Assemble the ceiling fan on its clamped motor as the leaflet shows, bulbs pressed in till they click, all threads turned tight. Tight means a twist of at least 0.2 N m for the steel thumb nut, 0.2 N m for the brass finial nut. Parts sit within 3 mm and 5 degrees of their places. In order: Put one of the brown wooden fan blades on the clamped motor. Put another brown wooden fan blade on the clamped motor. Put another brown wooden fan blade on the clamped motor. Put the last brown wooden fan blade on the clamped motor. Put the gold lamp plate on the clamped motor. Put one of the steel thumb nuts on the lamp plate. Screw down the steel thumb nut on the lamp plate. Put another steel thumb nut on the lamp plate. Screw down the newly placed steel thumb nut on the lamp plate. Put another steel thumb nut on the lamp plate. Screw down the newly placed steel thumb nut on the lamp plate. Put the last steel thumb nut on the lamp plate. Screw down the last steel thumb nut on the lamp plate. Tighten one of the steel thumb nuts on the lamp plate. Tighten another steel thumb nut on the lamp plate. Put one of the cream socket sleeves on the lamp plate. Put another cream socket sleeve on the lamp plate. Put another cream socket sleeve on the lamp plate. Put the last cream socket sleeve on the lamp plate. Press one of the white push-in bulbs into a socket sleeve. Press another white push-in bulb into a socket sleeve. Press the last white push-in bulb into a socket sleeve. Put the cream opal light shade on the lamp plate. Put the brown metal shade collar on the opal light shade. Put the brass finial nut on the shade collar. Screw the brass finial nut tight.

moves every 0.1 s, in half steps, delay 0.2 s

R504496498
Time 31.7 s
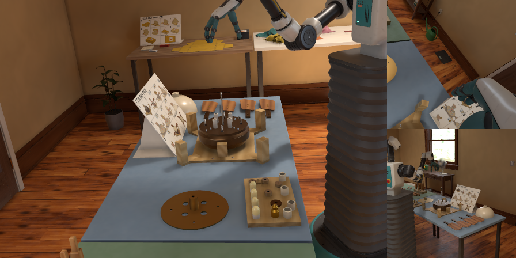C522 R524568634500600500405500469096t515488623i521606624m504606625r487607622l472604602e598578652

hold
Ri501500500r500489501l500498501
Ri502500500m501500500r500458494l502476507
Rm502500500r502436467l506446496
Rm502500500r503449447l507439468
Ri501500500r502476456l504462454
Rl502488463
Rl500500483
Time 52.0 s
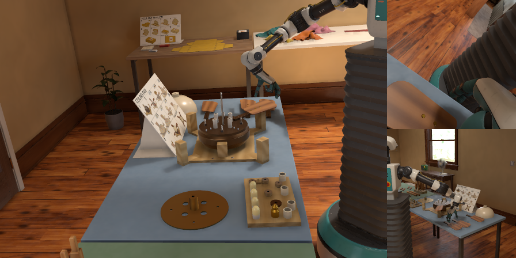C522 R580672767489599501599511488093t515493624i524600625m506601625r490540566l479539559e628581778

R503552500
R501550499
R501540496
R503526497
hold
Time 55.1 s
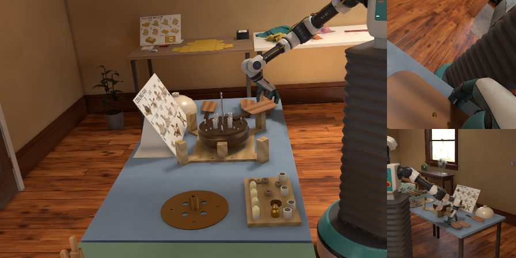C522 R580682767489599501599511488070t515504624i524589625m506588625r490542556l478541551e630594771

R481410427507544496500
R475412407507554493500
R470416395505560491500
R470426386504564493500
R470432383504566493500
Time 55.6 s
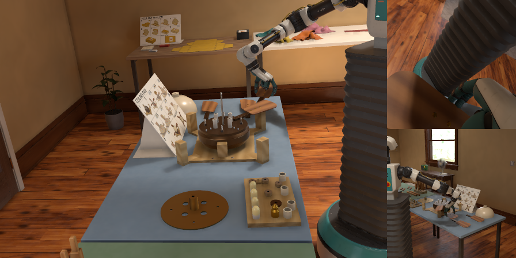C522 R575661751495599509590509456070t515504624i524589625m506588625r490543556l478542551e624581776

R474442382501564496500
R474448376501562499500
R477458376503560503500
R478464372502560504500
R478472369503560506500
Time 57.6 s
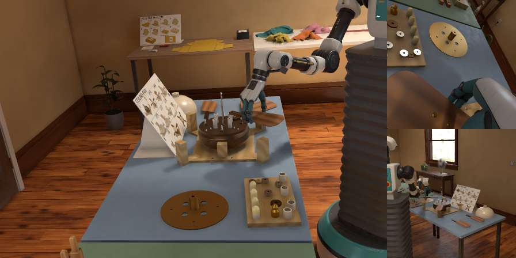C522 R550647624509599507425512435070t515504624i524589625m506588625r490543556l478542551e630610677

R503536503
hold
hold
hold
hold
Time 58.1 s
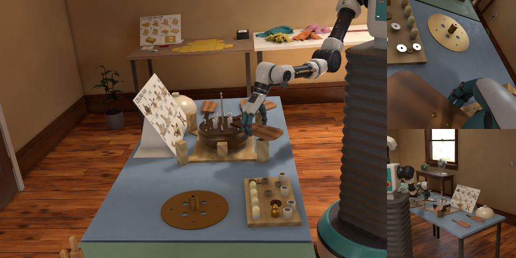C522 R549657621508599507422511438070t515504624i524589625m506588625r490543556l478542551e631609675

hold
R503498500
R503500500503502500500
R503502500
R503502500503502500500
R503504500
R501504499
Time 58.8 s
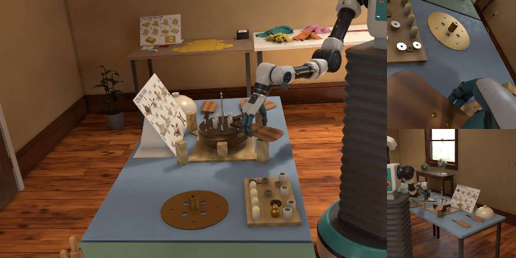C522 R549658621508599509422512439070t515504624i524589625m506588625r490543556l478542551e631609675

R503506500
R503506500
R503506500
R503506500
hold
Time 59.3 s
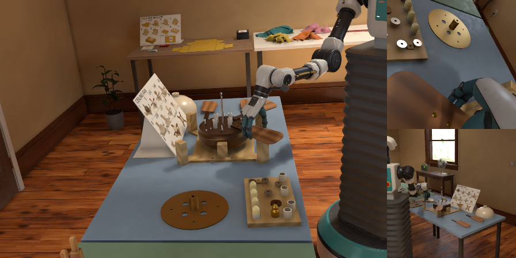C522 R549660622508599509421512439070t515504624i524589625m506588625r490543556l478542551e631609674

hold
R503496500
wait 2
R503498500t501514500i500493500m500494499
Rt500499500i500499500m500499500
Rt500498500i500502500m500502500
Rt500496500i500504500m500504500
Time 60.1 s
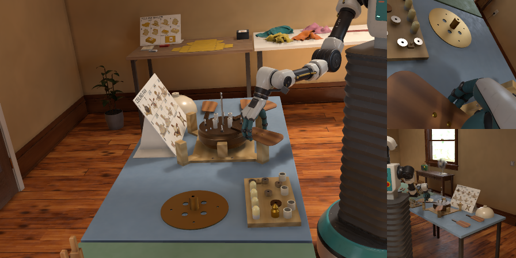C522 R549662621508599509421512439071t515503624i524589625m506589625r490543556l478542551e631609674

Rt500491500i500511500m500511500r500499502l500499501
Rt500491500m500511500r500496504l501498505
Rt500495500i500506500m500507500r500499505l500499504
Rr500499503l501498504
R503482500r500501504l501499504
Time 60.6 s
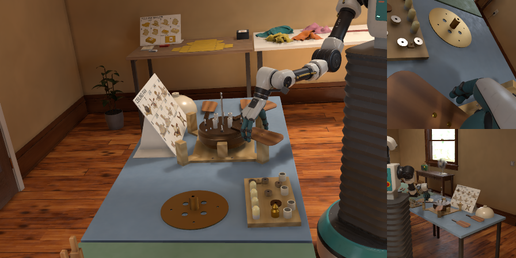C522 R549662622508599509421512439093t515492624i524601625m506600625r490541558l478540553e631609674

R503454500r500500504l501499504
R498440514499504501500
R488444544496510504500r500500502
R482456566496514504500l500500501
R480462567497514506500r500499501
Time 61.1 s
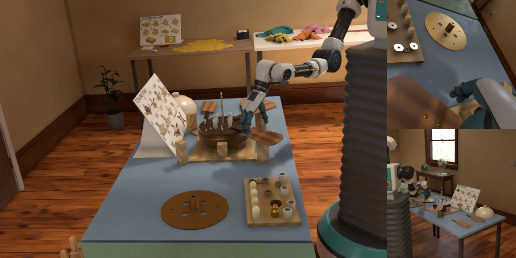C522 R548654623508599508420511441093t515493624i524601625m506601625r490541564l479539559e631609675

R486472547499510504500r500499501
R495486523499504501500
Rr500500501
hold
hold
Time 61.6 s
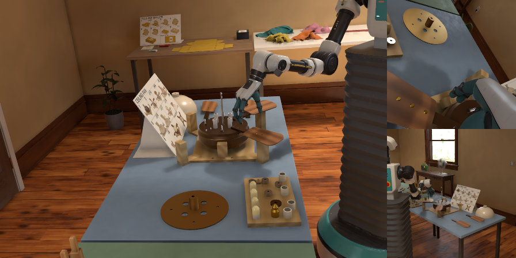C522 R544647636505600505415507447093t515493624i524601625m506601625r490540566l479539560e630613683

hold
hold
B495497495
B486492486
B476487475
B467482466
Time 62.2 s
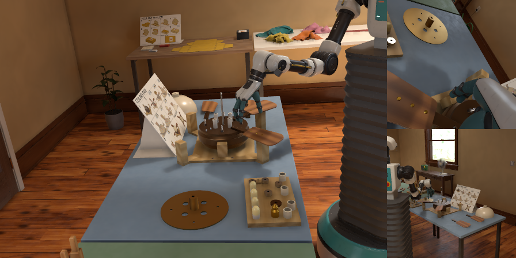C522 R544648636505600505415507448093t515493624i524601625m506601625r490540566l479539560e631613684

B459478460
B456477457
B455477455
B457478457
B461479461
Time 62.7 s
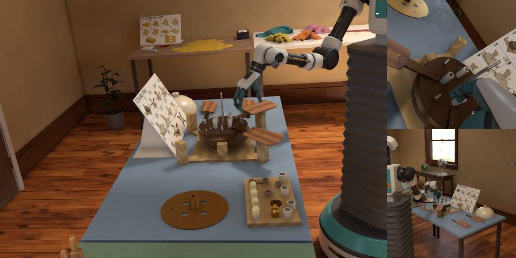C522 R549647675506600504409507458093t515493624i524601625m506601625r490540566l479539560e640614711

B469483468
B478488477
B487493487
hold
hold
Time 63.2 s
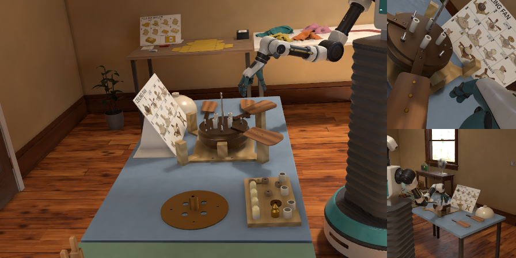C522 R558647713506600503405507470093t515493624i524601625m506601625r490540566l479539560e653613737

hold
hold
hold
hold
hold
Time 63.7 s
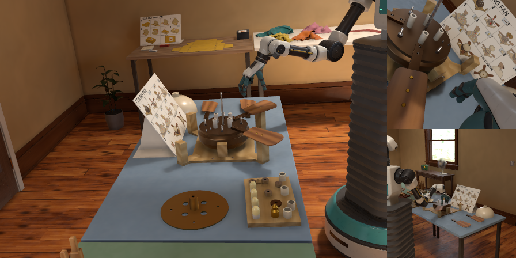C522 R558648714506600504405507471093t515493624i524601625m506601625r490540566l479539560e654613738

hold
hold
hold
R501508528500506503500
R499520562497512506500
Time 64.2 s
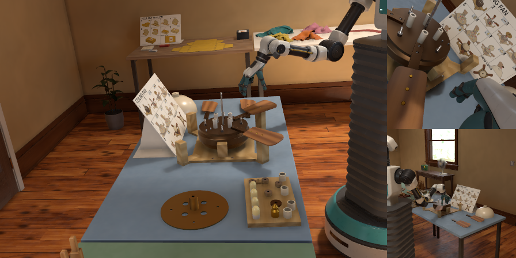C522 R558647714506600504405507471093t515493624i524601625m506601625r490540566l479539560e654613738

R497532593496518510500
R494536610496522513500
R495540622496526513500
R493538626496526513500
R493530626499526513500
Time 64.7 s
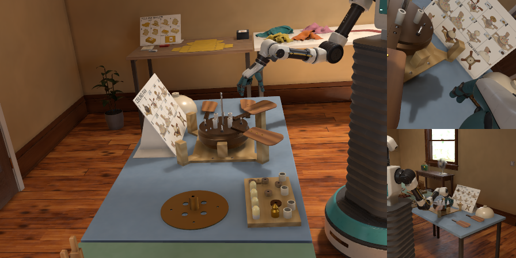C522 R557654731501600501402501482093t515493624i524601625m506601625r490540566l479539560e658618751

R495524625500526514500
R496524612500524514500
R497532593500520511500
R499544559500512506500
R501546525500506503500
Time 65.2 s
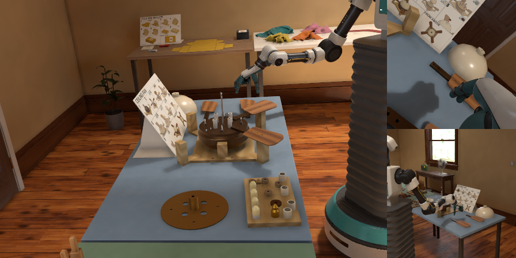C522 R555663764489599501401489505093t515493624i524601625m506601625r490540566l479539560e664621774

R502530504
R503510497
hold
hold
R501516501
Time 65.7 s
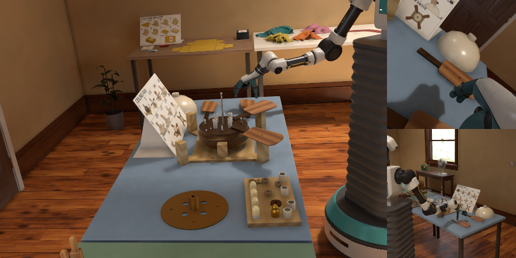C522 R554672772486599501402486512093t515493624i524601625m506601625r490540566l479539560e665621776

R502538504501498501500
R502554504
R501554501
R500544500
R501532499500500500500
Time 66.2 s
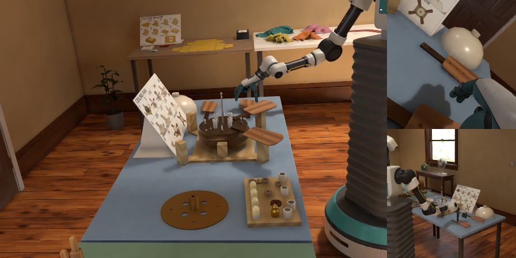C522 R554679773486599502402486511093t515493624i524601625m506601625r490540566l479539560e664621774

R503514500
R503502500
hold
hold
Rt500512500i500488500m500488500
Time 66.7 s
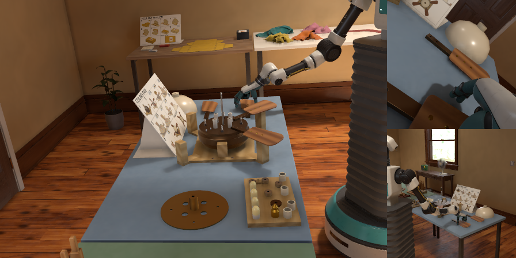C522 R554686773486599501402486510093t515493624i524601625m506601625r490540566l479539560e662620771

hold
Ri500490500m500488500
Rt500497500i500490500m500488500
Rt500505501i500499500m500498500
Rt501516501i500497500m500496499r500500498l500501498
R504500498t501530499i499496500m500495499r500500497l501500497
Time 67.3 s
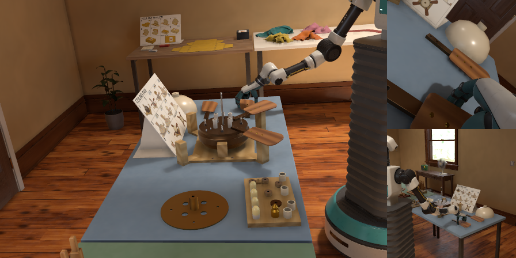C522 R554686773486599501401486510073t515500624i524587626m506588626r490540566l479539560e662620771

Rt502530499i499491500m500491499l501500497
R501496499i499489499m500488498r500500497l501501497
R500488500t502525498i499487499m499487498r500500497l501500498
R500478500l500500498
R501468499r500500497l500500498
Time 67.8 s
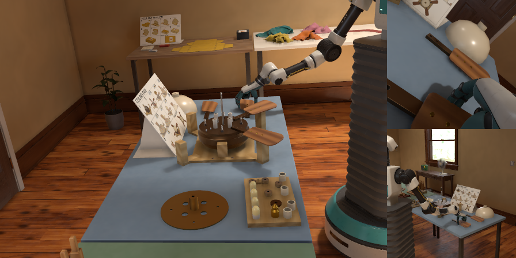C522 R554686773487599501401487510070t515503625i524587626m507589625r490540563l479539556e662620771

R503470497
Rt500525499r500501497l500501498
R503492500
hold
Ri500488500r500501498l500501499
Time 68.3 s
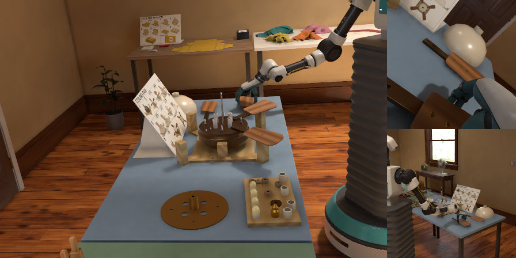C522 R554682773486599502402486510070t515503624i523587625m506588625r490540559l479540553e663621773

R501480499
R501454501500498500500
R500422511500496500500r499501499l500501499
R498402523500492500500
R498388531500490500500
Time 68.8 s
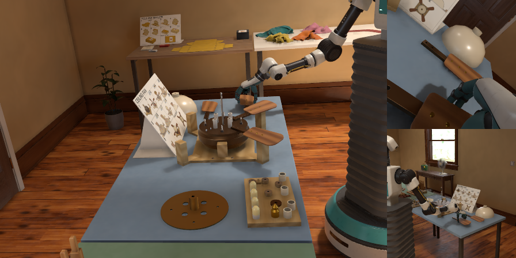C522 R554678773486599502401486510070t515503624i524587626m506588625r490542556l478541552e664621775

R495378534500490500500
R498380531499490499500
R496384527499490499500
R498396523501492499500
R498410520500494500500
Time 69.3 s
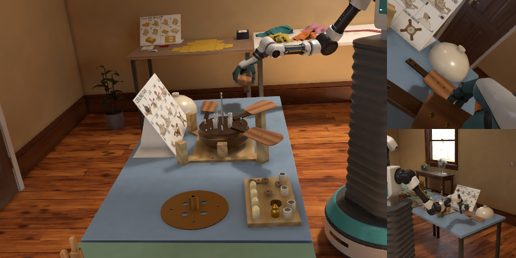C522 R553651780486599500401486502070t514503624i524587626m506588625r490542556l478542551e663614791

R500438514500496500500
R502468507
hold
hold
hold
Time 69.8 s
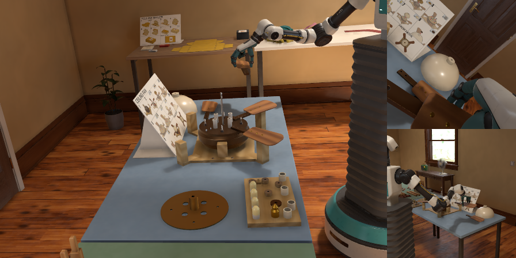C522 R552633785486599500401486498070t514503624i524587626m506588625r490542556l478542551e660606802

B502495506
B505488518
B509479532
B512471544
B516463554
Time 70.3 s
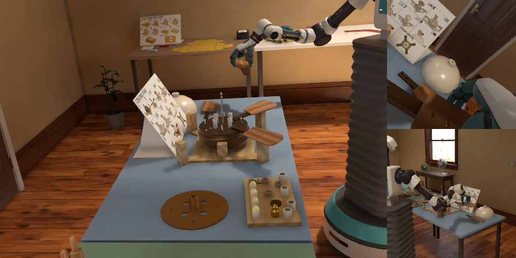C522 R550632782486599500401486495070t514503624i524587626m506588625r490542556l478542551e657606803

B520457564
B522453571
B524449577
B525448579
B525448580
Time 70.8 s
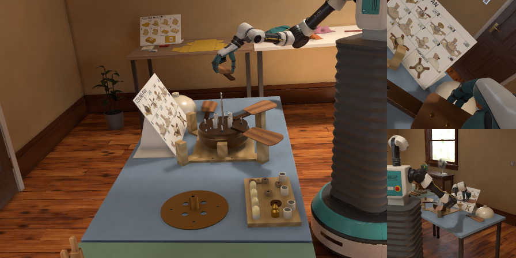C522 R524633761487599497404486476070t514503624i524587626m506588625r490542556l478542551e625606801

B524450578
B523452574
B520456566
B517462557
B514469547
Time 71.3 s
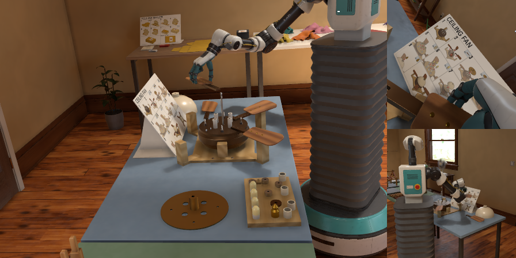C522 R496633722488599493415486450070t514503624i524587626m506588625r490542556l478542551e582606789

B510478534
B506486521
B502494509
hold
hold
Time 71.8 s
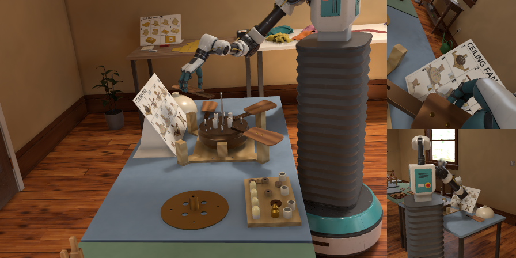C522 R486633697490599492423487437070t514503624i524587626m506588625r490542556l478542551e561606777

hold
hold
hold
hold
hold
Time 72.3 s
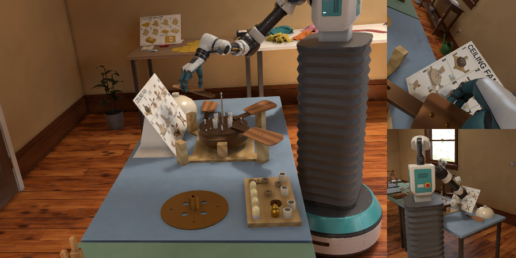C522 R487633697489599492423486437070t514503624i524587626m506588625r490542556l478542551e561606777

hold
R504496501
R503508500e499510501
R501524501e496526502
R503540500e496542502
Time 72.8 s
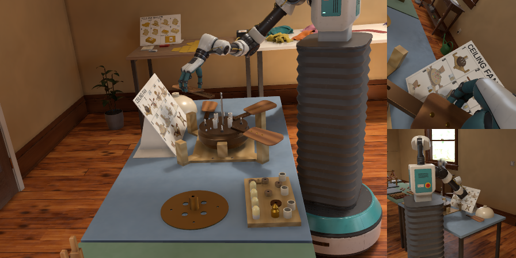C522 R486633697489599492423486437070t514503624i524587626m506588625r490542556l478542551e561606777

R503540500e494544503
R503528500e494536503
R503510500i498488500m501487499r500501500e494518503
hold
hold
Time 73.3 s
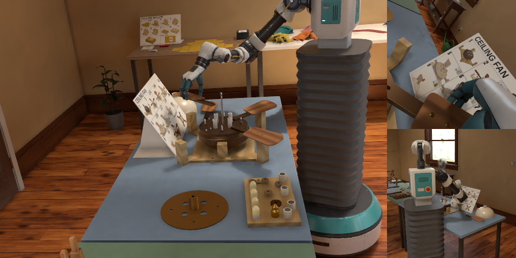C522 R486643697490599492423487437070t514503624i524587626m506588625r490542556l478542551e560615777

hold
hold
R502526510499502501500
R500554517500506503500
R502566516
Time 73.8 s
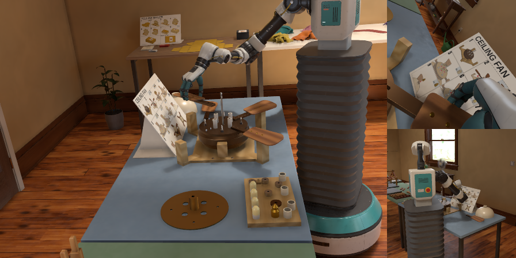C522 R486643697489599492423486437070t514503624i523587626m507588626r490543556l478542551e560616777

R502554504
R503532500
R503510500
hold
hold
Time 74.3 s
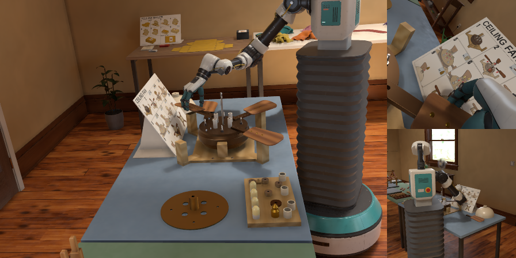C522 R486657699488599492422486439070t514503624i523587626m507588626r490543556l478542551e565620777

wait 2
R503498503
R503502503
R503504500
R503506500
R503506500
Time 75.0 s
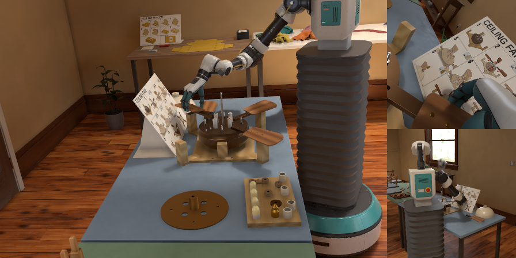C522 R486657700488599492422486439070t514503624i523587626m507588626r490543556l478542551e565620778

R501506501
R503506500
R503506500
R503506500
Rt502525499i500488499m499488498
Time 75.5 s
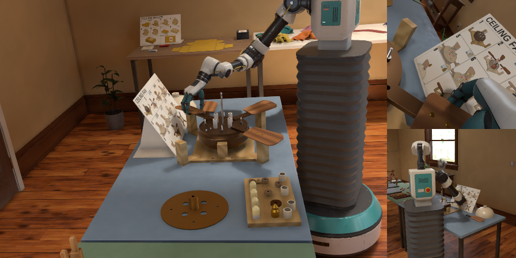C522 R486660700488599492422486439070t514503624i523587626m507588626r490543556l478542551e566621777

hold
hold
R503498500499500499500t501513500i499494500m500494499
Rt499500500i499500500m501500500
Rt500498500i500502500m500502500
Rt500496500i500504500m500504500
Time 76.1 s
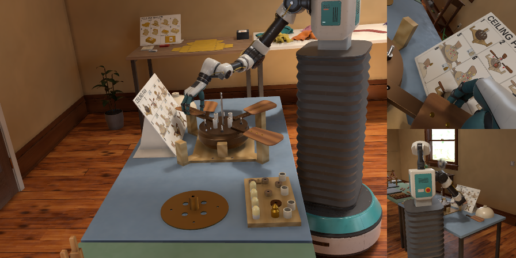C522 R486661699488599492422486439070t515502624i524587626m506588625r490543556l478542551e567622777

Rt500491500i500511500m500512500r500499502l500499501
Ri500511500m500511500r500500504l501498505
Rt501496500m500507500r500499505l500499503
Rr500497505l501498505
R503480500r500497504l500500503
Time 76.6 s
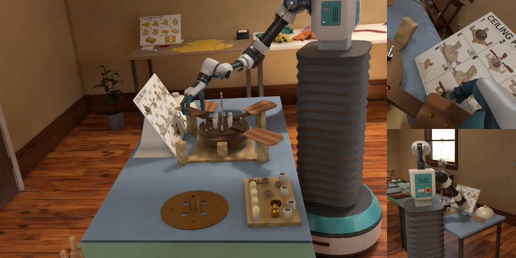C522 R486661700489599491422486439093t514492624i524599626m507600626r490543559l478541554e566622777

R503452500501498501500t500501500r500498503
R503442508504486498500r500500502l500500502
R506458520510464496500r500500502
R506480531515446493500
R508488535515438493500r500501502l501500501
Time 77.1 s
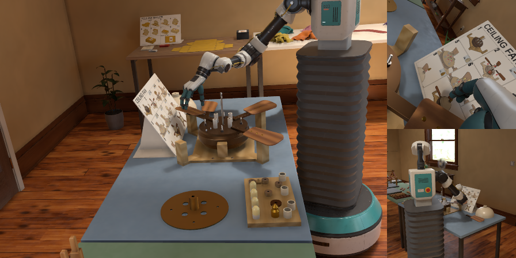C522 R486654701490599493426488434092t515494624i524600626m507601626r490540564l478540558e563618779

R511490538517436494500
R512492542515434495500l501499501
R514494546515434495500
R514496555514434497500
R516502565514434497500
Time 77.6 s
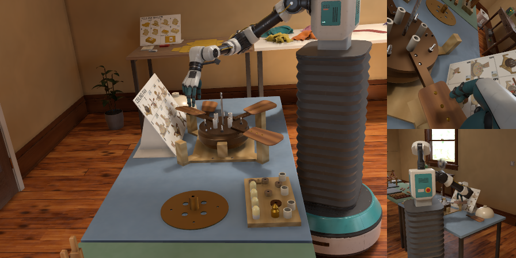C522 R489652711496600504472502404092t515493624i524600626m507601626r490540566l479539560e553604789

R516508576511434497500
R519514587510434496500
R521518597510434496500
R522522604507434496500
R523524607504434496500
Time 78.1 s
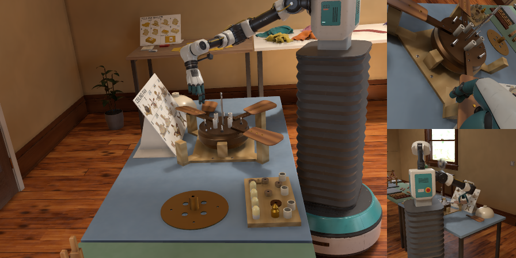C522 R492655730493599511531513406092t515493624i524600626m507601626r490540566l479539560e549594793

R521524608504434496500
R521524606503434497500
R521526603500434497500
R521526603500434497500
R521526594500438497500
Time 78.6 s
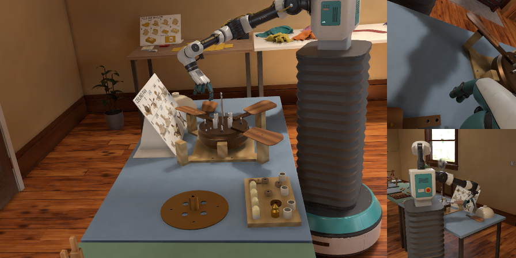C522 R497661756489599509578514439092t515493624i524600626m507601626r490540566l479539560e548587799

R518522583500444497500
R514526566500454497500
R511530544499468499500
R509528522500482500500
R506512508
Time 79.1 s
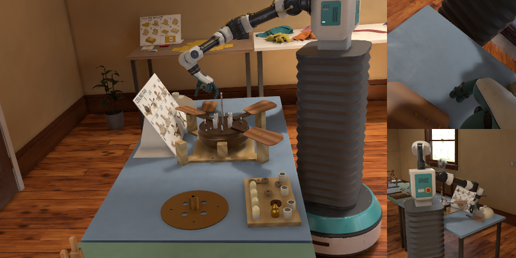C522 R500669777489599502598511483092t515493624i524600626m507601626r490540566l479539560e550587802

hold
hold
R503516500
R504536501501502501500
R507552498
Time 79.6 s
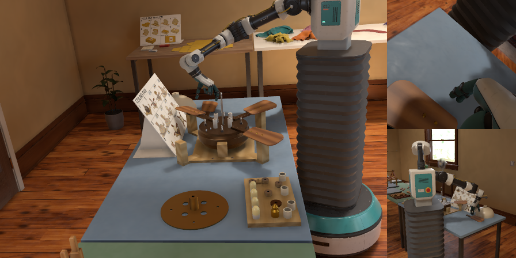C522 R501672779489599501599511488092t515493624i524600626m507601626r490540566l479539560e551591801

R506552497500502500500
R506544497
R504530498
R504514498
R504502498
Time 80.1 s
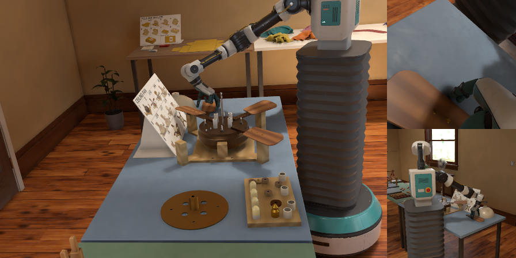C522 R501685779489599501599511487092t515494624i524600626m507601626r490540566l479539560e553602791

R504502498501500501500t500499500m499499500
hold
hold
Rt500505500i500495500m500493501
Rt500511500i500489500m500487501
